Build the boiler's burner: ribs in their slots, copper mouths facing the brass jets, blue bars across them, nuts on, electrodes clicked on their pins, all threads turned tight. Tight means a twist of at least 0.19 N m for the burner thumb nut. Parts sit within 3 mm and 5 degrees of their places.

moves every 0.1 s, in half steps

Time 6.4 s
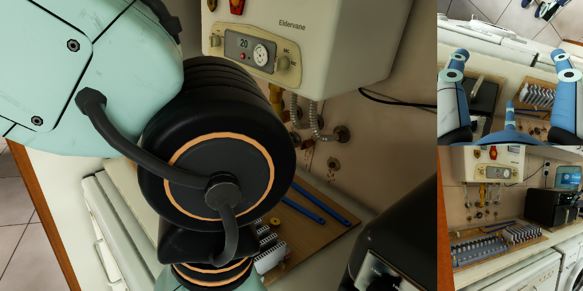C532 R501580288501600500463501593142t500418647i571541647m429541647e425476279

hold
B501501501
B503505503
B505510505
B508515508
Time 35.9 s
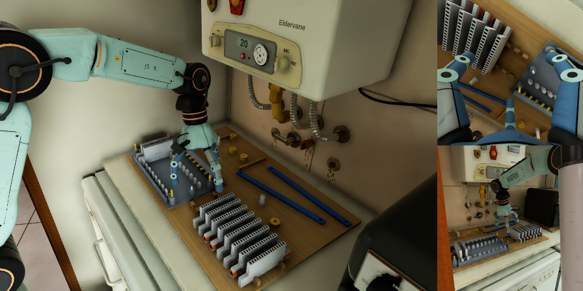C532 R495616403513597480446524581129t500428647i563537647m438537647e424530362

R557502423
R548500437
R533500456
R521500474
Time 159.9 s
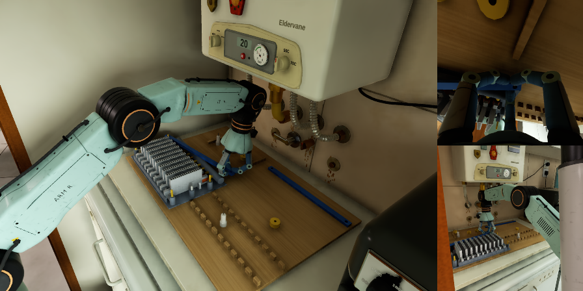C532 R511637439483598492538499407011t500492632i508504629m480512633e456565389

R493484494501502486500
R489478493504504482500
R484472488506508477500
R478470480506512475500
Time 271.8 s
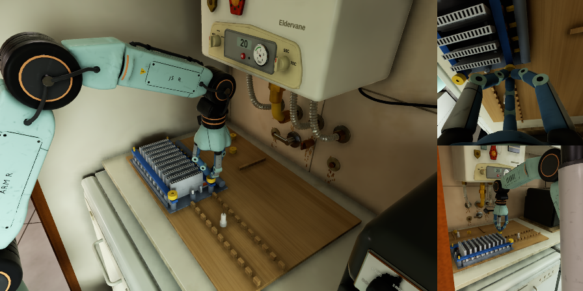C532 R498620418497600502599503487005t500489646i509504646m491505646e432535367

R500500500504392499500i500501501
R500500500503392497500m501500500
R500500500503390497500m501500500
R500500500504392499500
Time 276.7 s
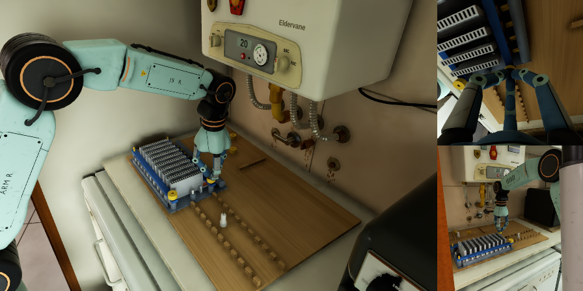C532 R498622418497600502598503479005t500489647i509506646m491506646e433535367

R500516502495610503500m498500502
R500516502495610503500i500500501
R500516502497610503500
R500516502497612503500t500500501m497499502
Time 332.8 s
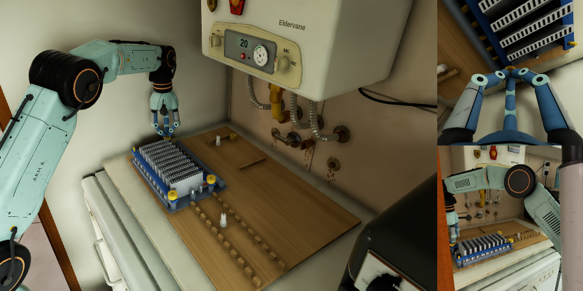C532 R458621475501600498407502537005t500490647i510505647m491506646e426549397

R500514500499612498500t500499500i499500500
R500514500499614498500
R500514500499612496500
R500512500499612496500i499501500
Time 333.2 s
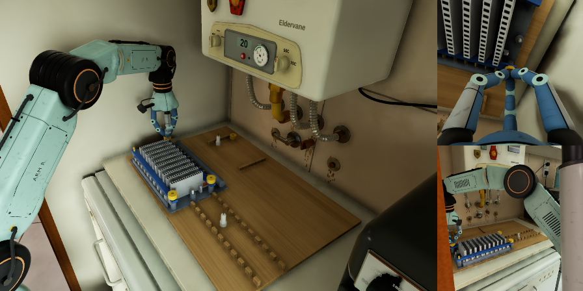C532 R458621475501600497473503596005t500490647i509504646m491505646e426549397

R502510499499604498500
R502500499499566498500t500499500m499499501
R502492499498520500500i499502500
R502490500500462502500
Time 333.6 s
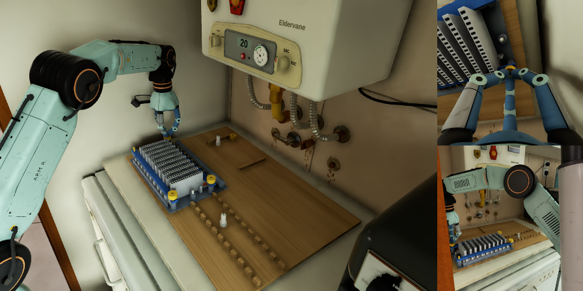C532 R458621475501600497520503598006t500489647i509506646m490505647e426549397

R500494500501416502500
R500498500501396504500i500499500m501500499
R500500500499390504500t500501500
R500500500499390504500
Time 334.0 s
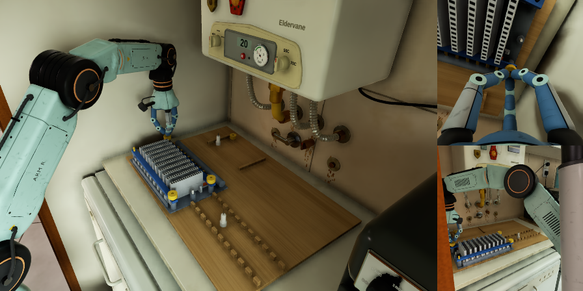C532 R458620475501600497451503587005t500489647i509505646m491505646e426549397

R500500500499392504500
R500500500499392504500
R500502500499390504500
R500500500501392504500
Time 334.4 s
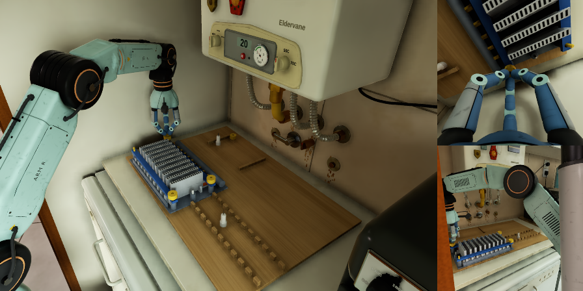C532 R458620475501600496403501524004t500490647i509505646m491505646e427549397

R500500500501390504500
R500500500501390502500
R500502502500398502500
R500510500500434502500
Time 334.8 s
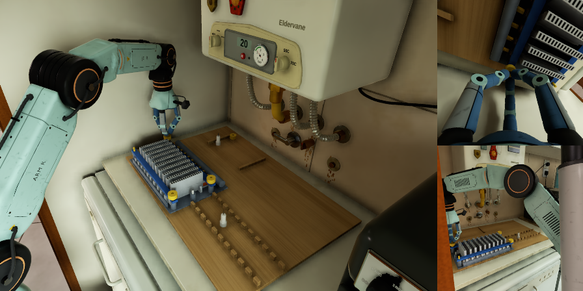C532 R458620475501600497415499447004t500490647i509505646m491505646e426549397

R500520500500486500500
R500516500500542498500
R498512500499586498500
R500512498499608498500t500498501m499500501
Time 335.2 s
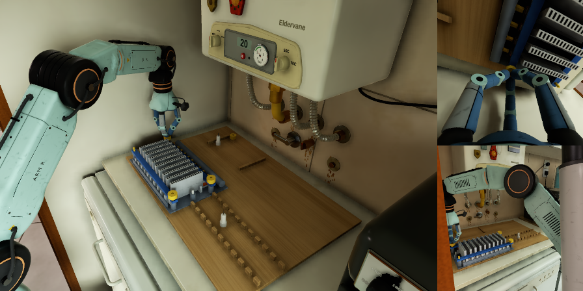C532 R458621475501600497406500467004t500491646i509505646m492505646e426549397

R500512498499610498500m498500501
R500512498499610498500
R500512498499612498500i501501501
R500512498499612498500t500498501
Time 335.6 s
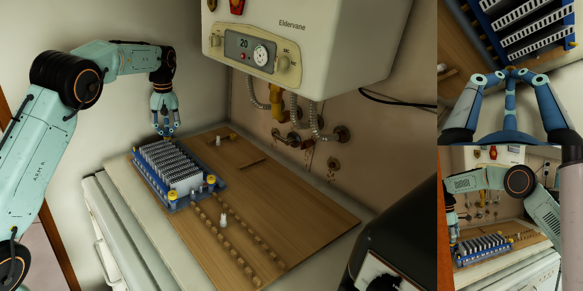C532 R458621475501600497407502536004t500490646i509505646m492505646e427549397

R500512500499614496500m498500502
R500512500499612496500
R500512500499612498500t500498501m497501502
R500512498499612498500t500498501
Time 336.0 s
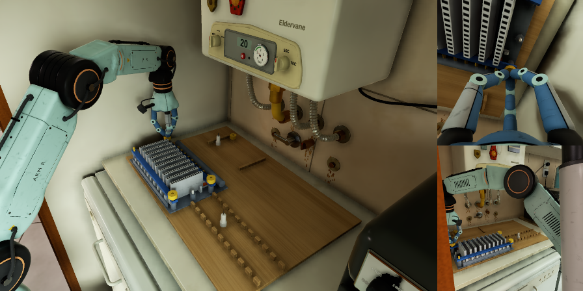C532 R458621475501600497463503593003t500490646i509504646m492505646e427549397

R500512498499604498500i501503501m496501502
R500512500500568498500
R500512500i501503502
R500512500498506500500m495501502
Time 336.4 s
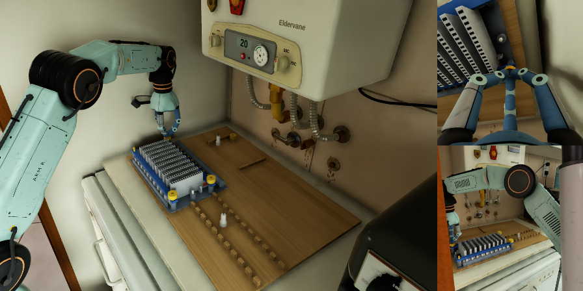C532 R458621475501600498521502598004t500490646i509504646m492505646e427549397

Ri501504502
Rt500498501i502504502m495501502
hold
R500510500m495501502
R500500500i503505502
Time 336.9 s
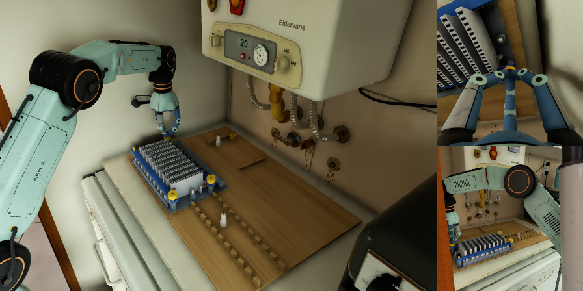C532 R458621475501600497522502598004t500490647i508504646m492505646e426549397

R500490500500490502500
R502490500500452502500t500499500m496501502
R500494498500412502500t500501500i500499500m501500500
R500500500499394504500t500502499i499497499m503499499
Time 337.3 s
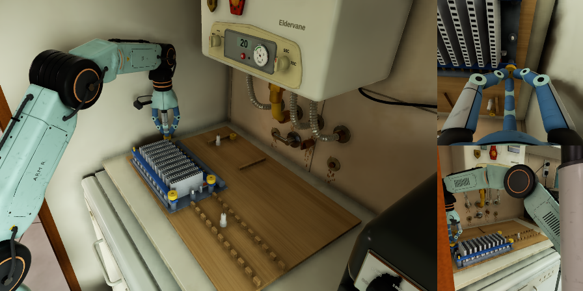C532 R458620475501600497478503597010t500488647i510508648m488506648e426549397

R500500500499392504500
R500500500499390504500i499498499
R500500500499392504500
R500500500499392504500m501500499
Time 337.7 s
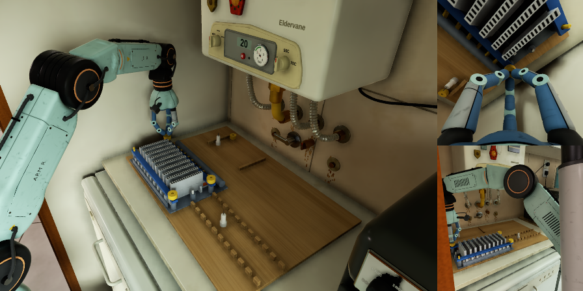C532 R458620475501600497420503559006t500490646i510506647m490505647e426549397

R500500500501390504500
R500500500501390504500
R500500500499390504500
R500500500499392504500
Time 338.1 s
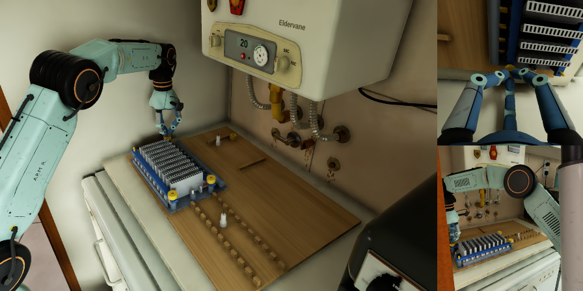C532 R458620475501600497404500471005t500490646i510505647m491505646e426549397

R500504500499402504500
R500514500500440502500
R500522500500488500500
R500514500500546498500
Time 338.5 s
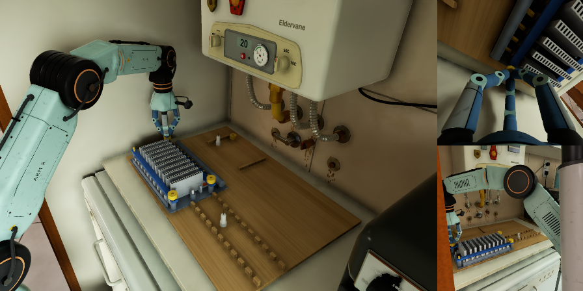C532 R458621475501600497417499444005t500490646i510505647m491505646e427549397

R500512500501590496500t500499501
R500512500501608496500i499500500m500500501
R500512500499612498500
R500512500499612498500
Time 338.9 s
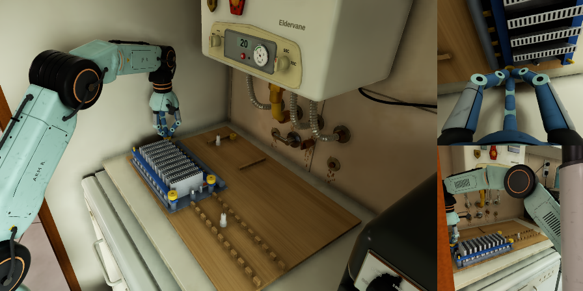C532 R458621475501600497402502519005t500490646i510505647m491505646e426549397

R500512500499612498500
R500512500499612496500t500499501m499500501
R502512500499612496500i498501500
R502512499499612498500
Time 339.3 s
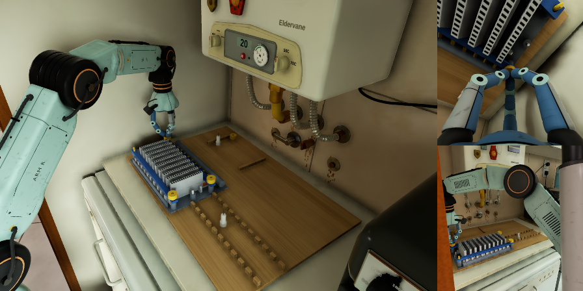C532 R458621475501600497446503584005t500490647i510505646m491505646e426549397

R500512498500612498500t500498500
R500512498499614496500
R500510500499600498500m498500501
R502500500499560498500
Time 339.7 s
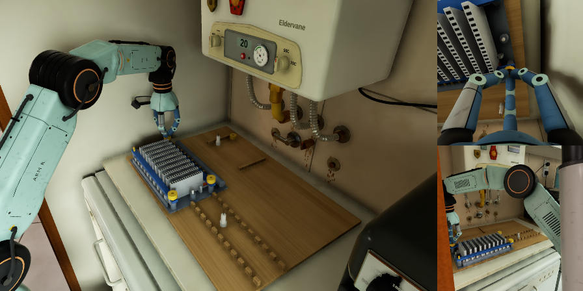C532 R458622475501600497518502598005t500488647i509504646m492505646e426549397

R502490499498514500500t500501500i499502501
R500490500500456502500
R500494500499412504500i501500500
R500498500499394504500m501500500
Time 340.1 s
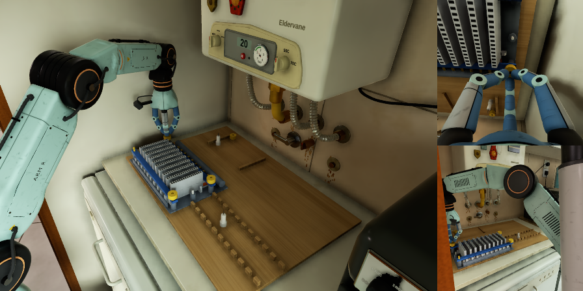C532 R458620475501600497478504597006t500489647i508506647m490505647e426549397

R500500500499392504500
R500500500501390504500
R500500500501390504500
R500500500499392504500
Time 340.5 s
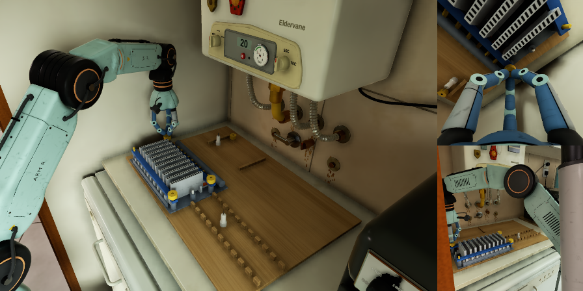C532 R458620475501600497419502559005t500489647i509505647m491505647e426549397

R500500500499390504500
R500502500499390504500
R500500500501390504500
R500500500501392504500
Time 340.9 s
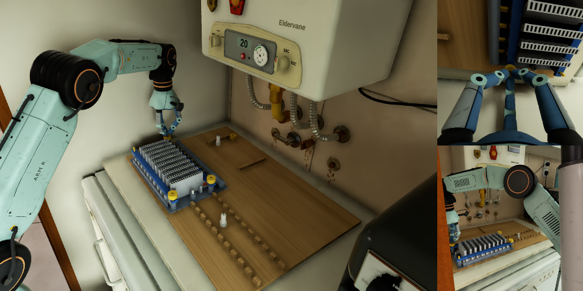C532 R458620475500600497404500471005t500489647i509505647m491505647e427549397

R500502500500402502500
R500514500500440500500
R500522500500490500500
R500514500500548498500
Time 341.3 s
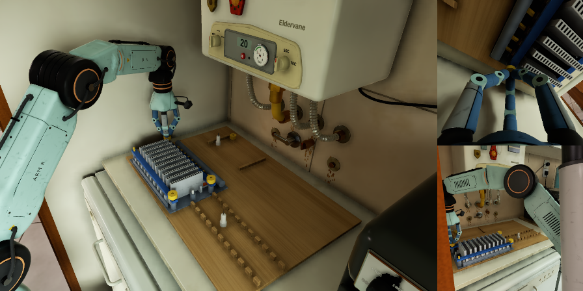C532 R458621475501600497417500445005t500490646i509505647m492505646e426549397

R500514498499590498500m499500500
R502514499499608498500
R500514498499610498500
R500512498499612498500
